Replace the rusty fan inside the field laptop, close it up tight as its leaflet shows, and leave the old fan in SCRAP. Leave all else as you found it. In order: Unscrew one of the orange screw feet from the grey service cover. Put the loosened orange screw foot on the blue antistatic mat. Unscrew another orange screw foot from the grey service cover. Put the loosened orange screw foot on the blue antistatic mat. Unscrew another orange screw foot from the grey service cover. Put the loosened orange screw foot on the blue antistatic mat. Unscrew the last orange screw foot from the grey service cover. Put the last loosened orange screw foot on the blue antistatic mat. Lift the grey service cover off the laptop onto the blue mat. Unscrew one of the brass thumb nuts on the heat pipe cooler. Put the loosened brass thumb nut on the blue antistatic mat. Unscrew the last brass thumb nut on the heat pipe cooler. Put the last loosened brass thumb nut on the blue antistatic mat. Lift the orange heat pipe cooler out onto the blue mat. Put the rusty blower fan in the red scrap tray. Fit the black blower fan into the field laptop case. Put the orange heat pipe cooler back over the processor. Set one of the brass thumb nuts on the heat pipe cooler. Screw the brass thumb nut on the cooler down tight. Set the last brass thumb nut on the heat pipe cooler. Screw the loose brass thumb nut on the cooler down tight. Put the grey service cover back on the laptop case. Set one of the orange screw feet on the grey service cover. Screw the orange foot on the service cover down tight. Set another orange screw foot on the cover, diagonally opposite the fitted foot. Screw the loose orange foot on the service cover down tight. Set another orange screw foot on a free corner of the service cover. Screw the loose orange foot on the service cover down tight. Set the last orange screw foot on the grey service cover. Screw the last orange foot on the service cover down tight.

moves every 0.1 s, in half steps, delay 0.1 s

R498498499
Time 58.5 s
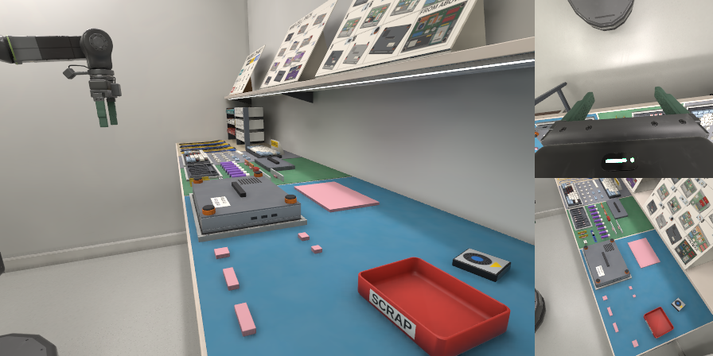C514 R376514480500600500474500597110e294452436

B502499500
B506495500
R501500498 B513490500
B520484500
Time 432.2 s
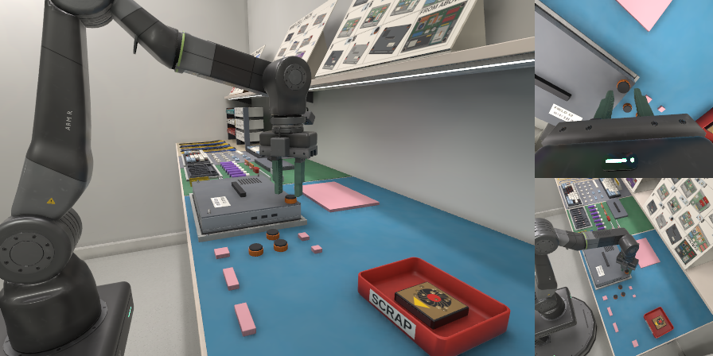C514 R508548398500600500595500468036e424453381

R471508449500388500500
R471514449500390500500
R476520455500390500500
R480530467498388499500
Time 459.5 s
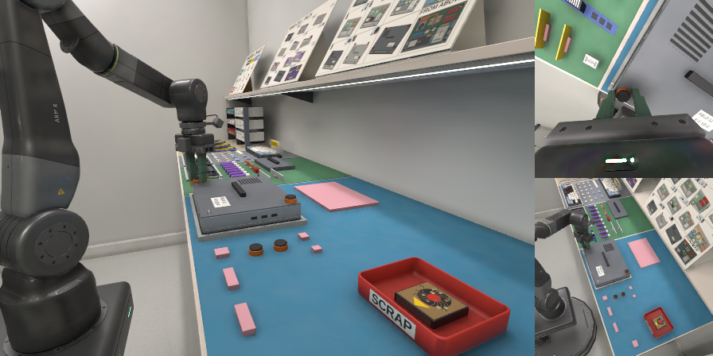C514 R449552449500600500581500442031e401449383

R500500500502506501489
R498500499502520501500
R498500499500560500500
R501500498500598500500
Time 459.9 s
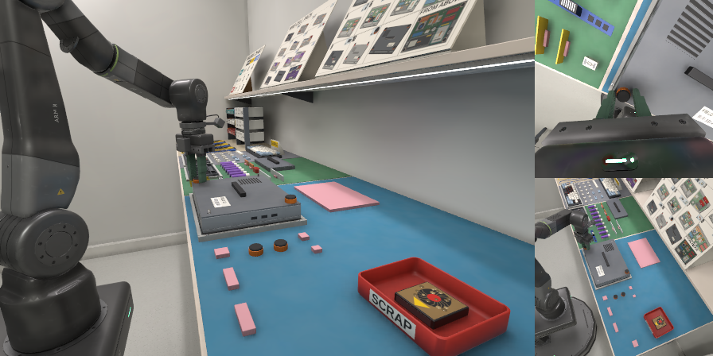C514 R449552449500600500568500426031e401449383

R501500498500616500500
R501500498500622500500
R501500498500622500500
R501500498500622500500
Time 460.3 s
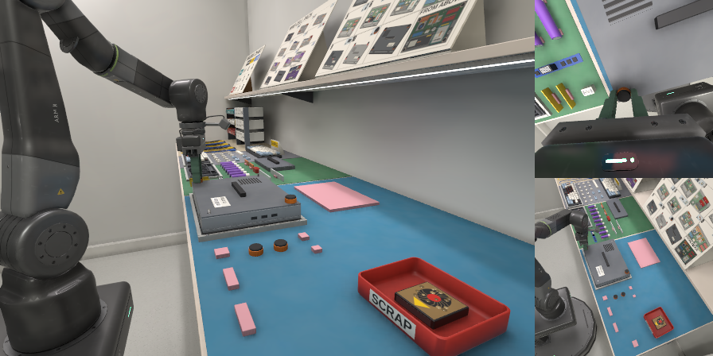C514 R449552449500600500487500401025e401449383

R501500498500622500500
R501500498500622500500
R501500498500622500500
R501500498500622500500
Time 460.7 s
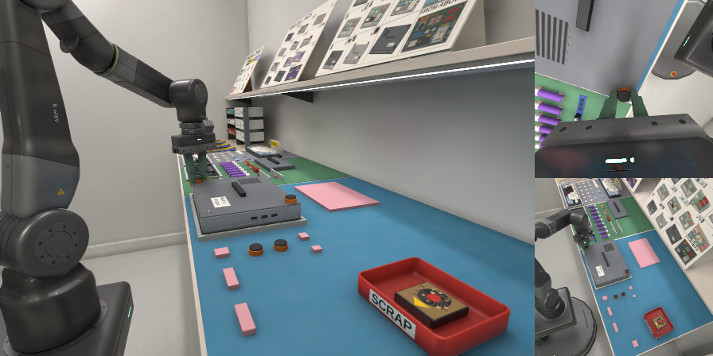C514 R449552449500600500415500448025e401449383

R501500498500622500500
R501500498500622500500
R501500498500622500500
R501500498500622500500
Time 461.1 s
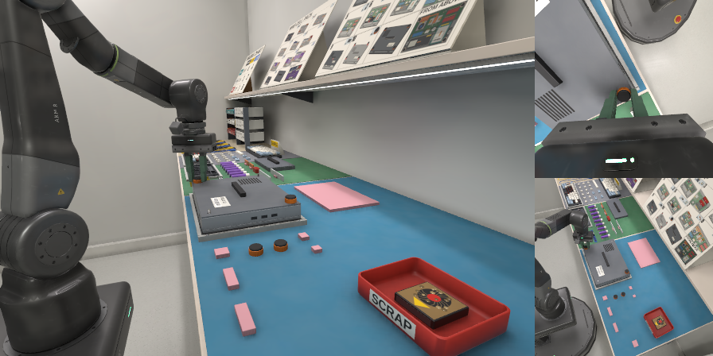C514 R449552449500600500406500534025e401449383

R501500498500622500500
R501500498500622500500
R501500498500622500500
R501500498500622500500
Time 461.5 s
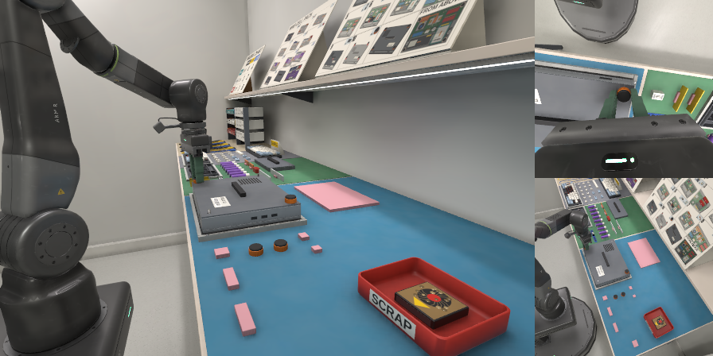C514 R449552449500600500468500595025e401449383

R501500498500622500500
R501500498500622500500
R501500498500622500500
R501500498500622500500
